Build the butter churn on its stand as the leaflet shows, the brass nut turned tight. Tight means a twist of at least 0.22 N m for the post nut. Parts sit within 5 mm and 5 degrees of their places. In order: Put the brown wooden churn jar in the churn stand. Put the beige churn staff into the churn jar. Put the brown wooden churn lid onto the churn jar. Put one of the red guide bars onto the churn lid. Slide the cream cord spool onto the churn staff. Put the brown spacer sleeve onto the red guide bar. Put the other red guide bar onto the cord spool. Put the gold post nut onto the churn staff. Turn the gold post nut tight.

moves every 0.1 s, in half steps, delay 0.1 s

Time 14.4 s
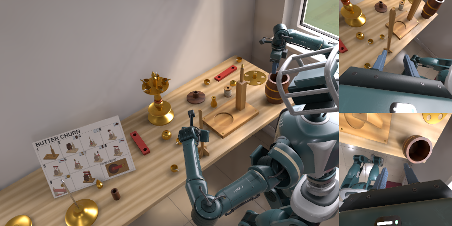C544 R607769589500600500544500590045e674745578 L505770492523571567595500468046e502738380

B514478506
L500500500 B512482505
B509486504
B506490503
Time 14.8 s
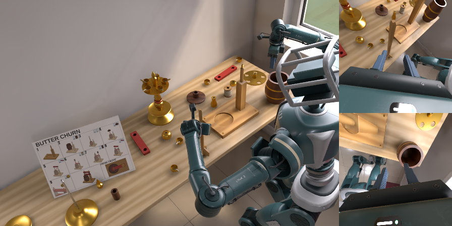C544 R606769598500600500543500590045e674745590 L506770500522571567595500470046e506738389

B503495502
hold
hold
hold
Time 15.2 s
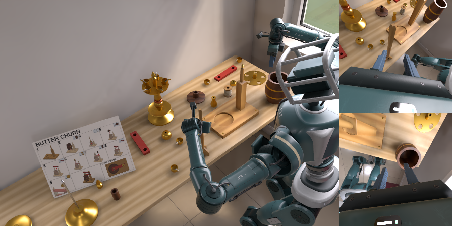C544 R606769601500600500542500591045e674745594 L507770502521571567595500470046e507738391

hold
E499501
E485506
E463515
E444522
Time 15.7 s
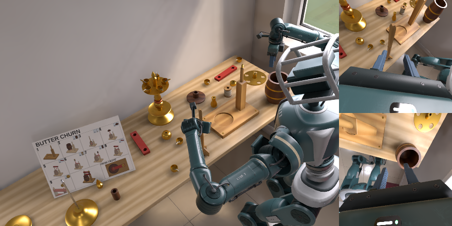C544 R606769601500600500542500591045e674745594 L507770502521571567595500470046e507738391

E443523
E460516
hold
hold
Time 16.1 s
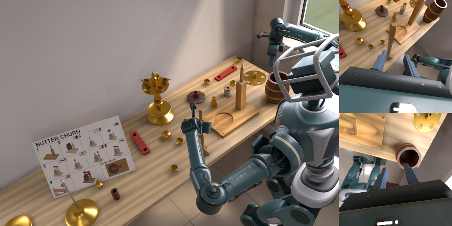C544 R606769601500600500542500591045e674745594 L507770502521571567595500470046e507738391

hold
hold
hold
hold
R511524497500498500500
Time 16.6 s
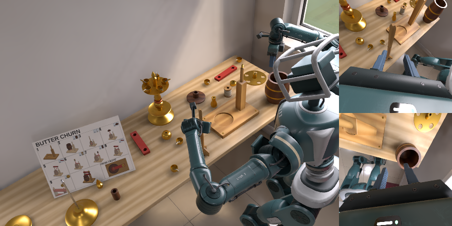C544 R606769601500600500542500591045e674745594 L507770502521571567595500470046e507738391

R524550495500494500500
R541576491500490500500
R548584487500490500500
R535578488500492500500
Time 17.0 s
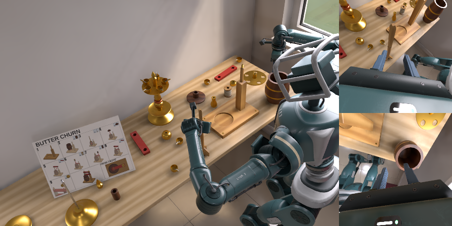C544 R612781600500600500538500593045e681748591 L507770502521571567595500470046e507738391

R515562495
R503536500500498500500
hold
R500500500
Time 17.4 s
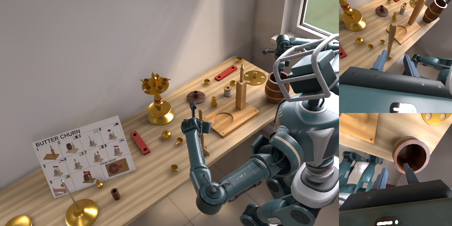C544 R615792599500600500535500594045e688749586 L507770502521571567595500470046e507738391

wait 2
R501516499
R504534498
R506548497501500499500
R506552497
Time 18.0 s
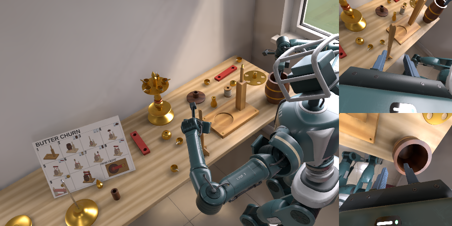C544 R616795598500600500535500594045e689750586 L507770502521571567595500470046e507738391

R504552498
R501548499
R500542500
R499534501
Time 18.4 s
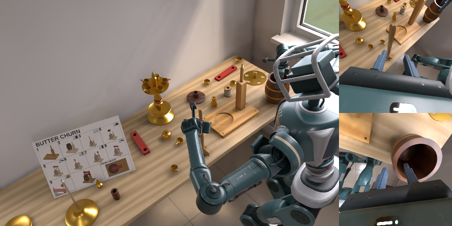C544 R617805598501600500535499594045e690751585 L507770502521571567595500470046e507738391

R500520500
hold
hold
hold
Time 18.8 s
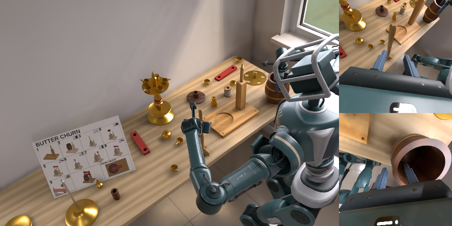C544 R617810598501600500535499594045e690751585 L507770502521571567595500470046e507738391

hold
R500500500500500500460
R500500500500500500460
R500500500500500500460
R500500500500500500466
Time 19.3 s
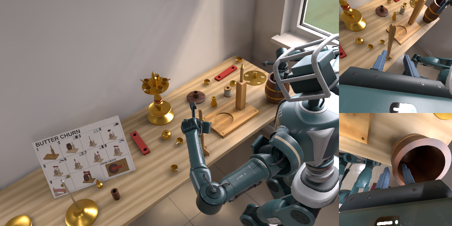C544 R617810598501600500535499594029e690751585 L507770502521571567595500470046e507738391

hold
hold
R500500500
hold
